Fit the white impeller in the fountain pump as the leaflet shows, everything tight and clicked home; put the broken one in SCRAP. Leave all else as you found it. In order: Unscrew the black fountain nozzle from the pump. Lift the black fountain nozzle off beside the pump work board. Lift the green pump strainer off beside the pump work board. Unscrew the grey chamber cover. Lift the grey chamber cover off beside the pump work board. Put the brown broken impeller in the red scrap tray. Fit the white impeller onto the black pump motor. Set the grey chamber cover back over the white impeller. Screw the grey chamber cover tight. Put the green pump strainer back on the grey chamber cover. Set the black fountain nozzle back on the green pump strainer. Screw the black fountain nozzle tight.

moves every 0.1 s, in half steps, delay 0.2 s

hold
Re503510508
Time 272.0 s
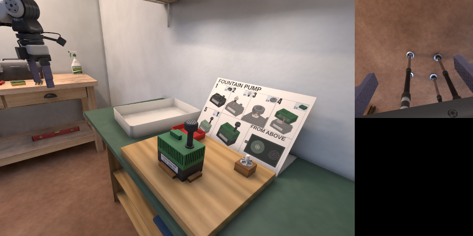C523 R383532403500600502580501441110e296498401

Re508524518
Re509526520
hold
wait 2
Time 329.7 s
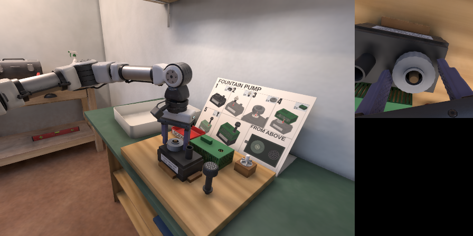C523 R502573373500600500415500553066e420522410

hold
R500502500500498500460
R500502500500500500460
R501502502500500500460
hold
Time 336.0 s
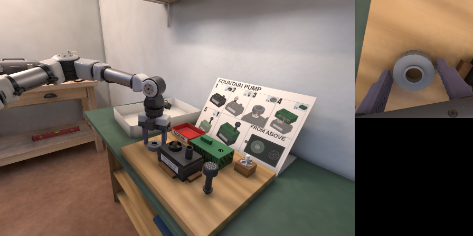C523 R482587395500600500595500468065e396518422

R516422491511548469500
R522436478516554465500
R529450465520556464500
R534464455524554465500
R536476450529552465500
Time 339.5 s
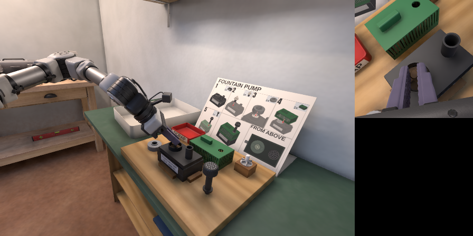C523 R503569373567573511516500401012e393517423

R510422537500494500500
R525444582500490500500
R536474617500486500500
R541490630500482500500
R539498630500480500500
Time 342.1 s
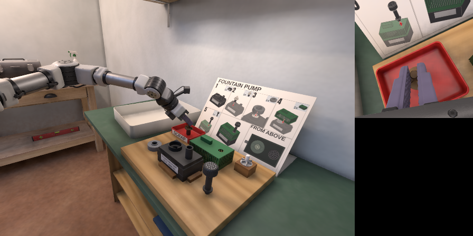C523 R519574422563573528541500409012e394524424

hold
hold
hold
R500494500
R492470496
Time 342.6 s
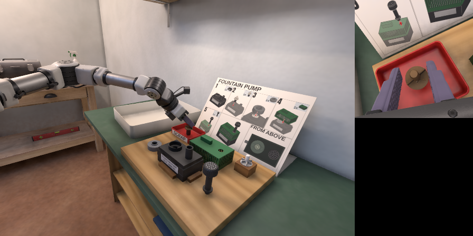C523 R519575422562573528541500409037e394525424

R487444487500502500500
R503434459500506500500
R531442427500508500500
R560472402500512500500
R575498395500516500500
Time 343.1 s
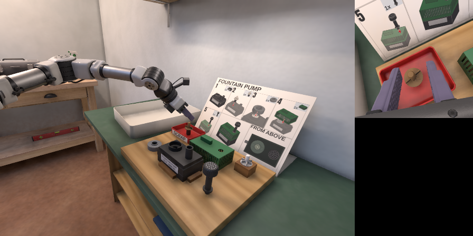C523 R518565419563573527540500408037e393520424

R580512392500518500500
R580512392500520500500
R582512391501520497500
R581512393501518497500e583510445
R579510394501516497500e579510440
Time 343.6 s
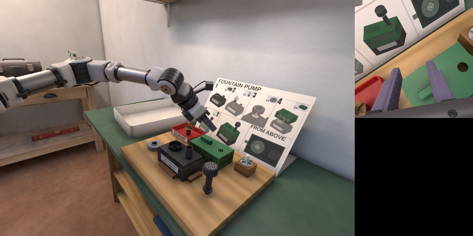C523 R537564390566573517525500403037e413520415

R574510400501512497500e577510435
R562510419499508498500
R544506441499506498500
R522500472
R508500491
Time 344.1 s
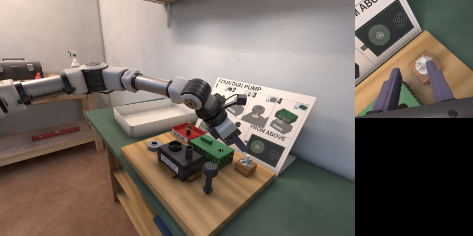C523 R556567366569572510514500401037e433523400

hold
R500500500
R502502499
R511518501
R518534504
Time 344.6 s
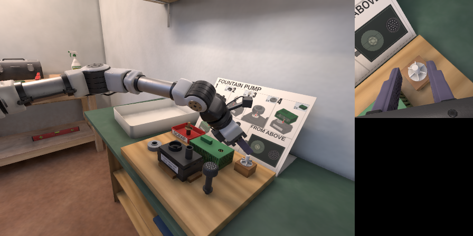C523 R558567363569572509513500401037e435524397

R522542503
R520536502
R511522503
R504508501
hold
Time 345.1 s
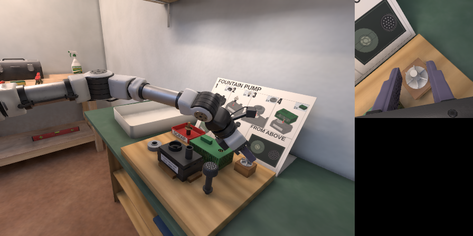C523 R562574364569572509513500401037e438528394

hold
R500498500500500500464
hold
hold
hold
hold
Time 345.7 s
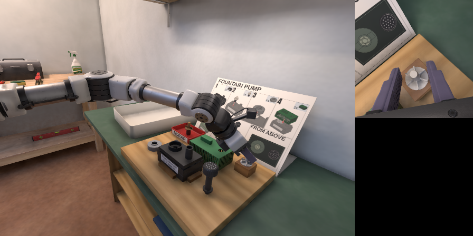C523 R562575364569572509513500401035e438529394

hold
R500496500
R500478500
R500454500
R500428500
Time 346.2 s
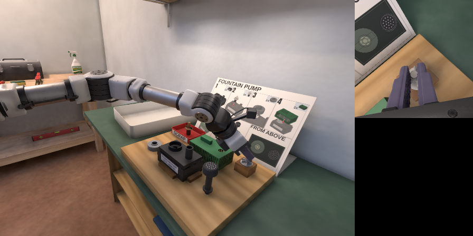C523 R562574364569572509513500401012e438528394

R494412500
R468404504
R436408511500498500500
R403438517
R382472520500498500500
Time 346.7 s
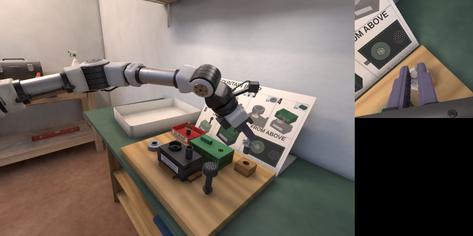C523 R558554364569571509513500401012e436520395

R370496522500498500500
R368500522
R368502522499498503500
R370506522
R382522518e400490541
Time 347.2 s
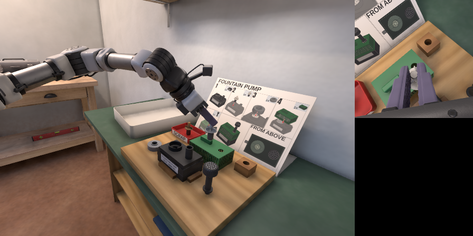C523 R531548369570571511515500401012e414511412

R400538516500498500500e414504534
R438552510
R474556504
R496538499
hold
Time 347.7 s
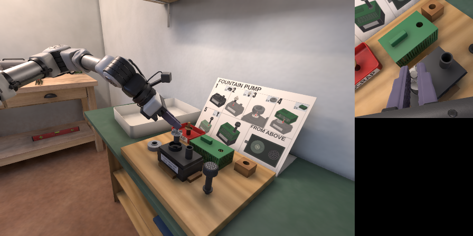C523 R504554373570571511516500401012e392511422

hold
hold
R501512502
R501522502
R500518500
